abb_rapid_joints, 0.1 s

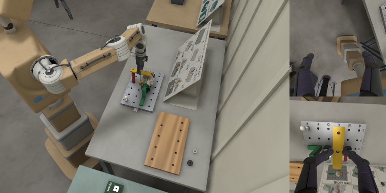R joints 95 16 -119 53 -71 20 99, 499 -275 156, -2 0 -100, 87 50 -2, 22, tips 0 -19 145, 0 19 146. L joints 135 28 -107 108 -83 39 -103, 347 219 396, 0 0 -100, 0 -100 0, 126, tips 0 75 146, 0 -74 147. Torso joints 668. Base. Camera -87 -919 1207, 38 39 -84, 72 -69 0
T_ROB_R: MoveAbsJ [95.1,15.8,-118.6,53.1,-71.1,20.4,99.3], vmax, fine, tool0;
T_ROB_R: g_MoveTo 21.5;
T_ROB_R: Set_thumb [0.0,-19.3,145.1];
T_ROB_R: Set_index [0.0,18.9,145.8];
T_ROB_L: MoveAbsJ [135.4,27.7,-107.0,108.1,-83.2,39.1,-103.2], vmax, fine, tool0;
T_ROB_L: g_MoveTo 126.1;
T_ROB_L: Set_thumb [0.0,74.6,146.0];
T_ROB_L: Set_index [0.0,-74.0,146.6];
Set_torso [668.0];
Set_base [0.0,0.0,0.0];

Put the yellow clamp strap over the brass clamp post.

T_ROB_R: MoveAbsJ [94.8,15.9,-118.6,53.1,-70.9,20.1,99.3], vmax, fine, tool0;
T_ROB_R: g_MoveTo 6.6;
T_ROB_R: Set_thumb [0.0,1.3,136.1];
T_ROB_R: Set_index [0.0,-11.1,131.8];
